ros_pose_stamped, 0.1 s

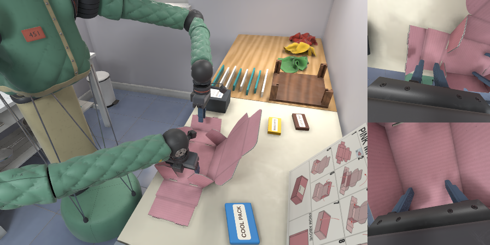R 729 55 17, -9 32 -94, 96 27 0, 80. L 659 277 94, 4 -8 -100, 30 -95 9, 25. Base. Camera 1113 -410 699, -50 62 -61, 80 59 -6
right_pose: {position: {x: 0.7294, y: 0.0549, z: 0.0172}, orientation: {x: -0.595, y: -0.785, z: -0.103, w: 0.136}}
right_gripper: {position: 0.0795}
left_pose: {position: {x: 0.6585, y: 0.2768, z: 0.0940}, orientation: {x: 0.988, y: 0.151, z: 0.012, w: 0.044}}
left_gripper: {position: 0.0248}
base: {forward: 0.0000, left: 0.0000, turn_left: 0.000}

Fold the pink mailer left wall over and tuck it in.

right_pose: {position: {x: 0.7264, y: 0.0583, z: 0.0045}, orientation: {x: -0.595, y: -0.785, z: -0.104, w: 0.138}}
left_pose: {position: {x: 0.6432, y: 0.3241, z: 0.0962}, orientation: {x: 0.986, y: 0.150, z: 0.032, w: 0.066}}
left_gripper: {position: 0.0119}
base: {forward: 0.0001, left: 0.0000, turn_left: -0.001}
